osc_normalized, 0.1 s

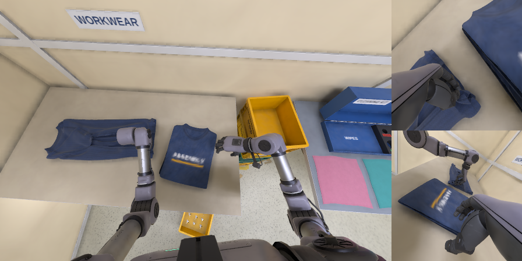R 336 -173 134, -5 10 -99, 40 91 7, 58, tips 14 10 124, 24 83 126, 5 83 125, -14 83 122, -36 83 110. L 426 254 39, -47 11 -88, -85 21 48, 0, tips 16 -54 118, 22 -63 125, 5 -61 125, -12 -56 121, -30 -57 110. Base. Camera 216 -6 802, 36 -4 -93, -11 -99 0

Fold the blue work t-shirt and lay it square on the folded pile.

[0.000, 0.000, 0.000, 0.000, 0.000, 0.000, -0.20, 0.000, 0.000, 0.000, 0.000, 0.000, 0.000, 0.000, 0.000, 0.000, 0.000, 0.000, 0.000, 0.000, 0.000, 0.000, 0.010, 0.000, -0.002, -0.001, -0.006, -0.013, 1.00, 0.000, 0.000, 0.000, 0.000, 0.000, 0.000, 0.000, 0.000, 0.000, 0.000, 0.000, 0.000, 0.000, 0.000, 0.000, 0.000, 0.000, 0.000]
